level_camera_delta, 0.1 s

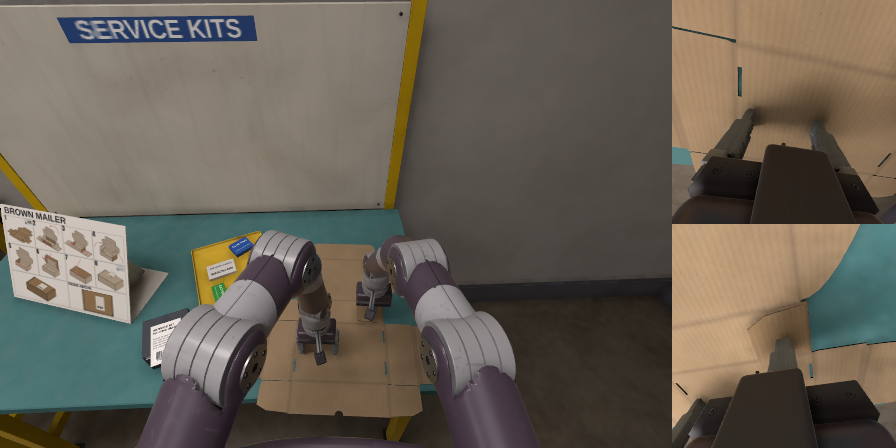R 103 868 512, -1 100 -1, 100 0 -4, 0. L -48 876 408, 0 100 -1, 100 0 -4, 80. Base. Camera 891, 0 70 72, 100 0 0

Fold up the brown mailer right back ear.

R525470501 L499509500500500500501 B500500500
